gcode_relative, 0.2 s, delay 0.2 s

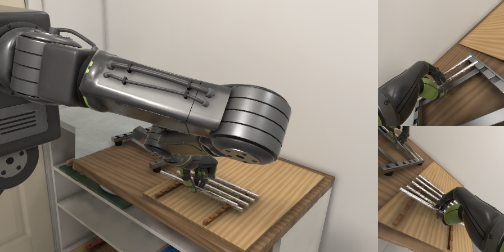R 383 -252 53, 17 0 -98, 98 0 17, 5, tips 14 37 124, 24 56 125, 6 57 125, -10 43 56, -22 42 51. L 587 27 43, 23 -4 -97, -96 18 -23, 11, tips 15 -33 125, 24 -60 125, 6 -57 122, -10 -40 66, -22 -39 59. Base. Camera -238 -731 524, 72 59 -37, 65 -76 4

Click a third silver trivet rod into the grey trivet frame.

T1 G91 G1 X0.9 Y0.1 Z-0.4 A0.0 B0.0 C0.0 S0.0
T1 M100 (thumb) 1.1 3.8 -1.2
T1 M100 (index) 0.1 -0.9 -0.5
T1 M100 (middle) -0.5 -1.0 -1.1
T2 G91 G1 X0.9 Y-0.3 Z12.7 A0.0 B0.0 C0.0 S16.1
T2 M100 (index) -0.1 1.2 -0.1
T2 M100 (middle) 0.3 -1.1 0.4
